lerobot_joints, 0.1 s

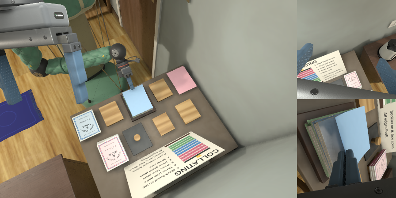R joints -1 9 -50 119 -41 -86 -31, 543 40 896, 75 -19 -63, 61 -15 78, 1. L joints 120 13 -90 96 80 -67 43, 760 -241 1591, 62 -38 -69, -67 -71 -21, 110. Torso joints 874. Base. Camera 946 -195 1859, -28 25 -93, 64 77 2
{"right_j1.pos": -1.1, "right_j2.pos": 8.8, "right_j3.pos": -50.0, "right_j4.pos": 118.7, "right_j5.pos": -40.6, "right_j6.pos": -86.2, "right_j7.pos": -30.9, "right_grip.pos": 1, "left_j1.pos": 119.7, "left_j2.pos": 13.1, "left_j3.pos": -89.8, "left_j4.pos": 96.2, "left_j5.pos": 80.1, "left_j6.pos": -66.6, "left_j7.pos": 42.7, "left_grip.pos": 100, "t1.pos": 874.3, "forward.pos": 0.0, "left.pos": 0.0, "turn_left.pos": 0.0}

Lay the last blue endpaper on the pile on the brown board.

{"right_j1.pos": -1.4, "right_j2.pos": 8.0, "right_j3.pos": -48.6, "right_j4.pos": 118.4, "right_j5.pos": -36.6, "right_j6.pos": -87.9, "right_j7.pos": -32.7, "right_grip.pos": 0, "left_j1.pos": 119.7, "left_j2.pos": 13.1, "left_j3.pos": -89.8, "left_j4.pos": 96.1, "left_j5.pos": 80.1, "left_j6.pos": -66.7, "left_j7.pos": 42.6, "left_grip.pos": 100, "t1.pos": 873.7, "forward.pos": 0.0, "left.pos": 0.1, "turn_left.pos": 0.0}
